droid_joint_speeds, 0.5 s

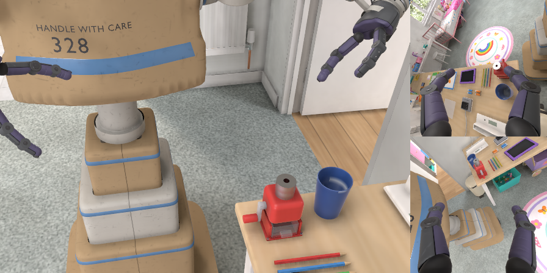R joints 81 51 -48 137 -66 21 -142, 285 -91 329, 0 76 -65, 86 -33 -40, 126, tips 0 -74 146, 0 74 147. L joints 79 120 -65 118 -48 53 113, 278 422 343, 49 -69 -53, -82 -14 -56, 95, tips 0 58 146, 0 -54 147. Torso joints 446. Camera 886 60 737, -76 14 -63, 18 98 0

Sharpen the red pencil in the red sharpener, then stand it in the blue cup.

[0.00, 0.00, 0.00, 0.01, 0.00, 0.00, 0.01, 0.00, 0.000, 0.000, 0.000, 0.000, 0.000, 0.000, -0.19, -0.91, -0.48, -0.60, 0.43, 0.06, -0.88, 0.50, 0.000, -0.024, -0.004, 0.000, 0.036, -0.030, 0.000]
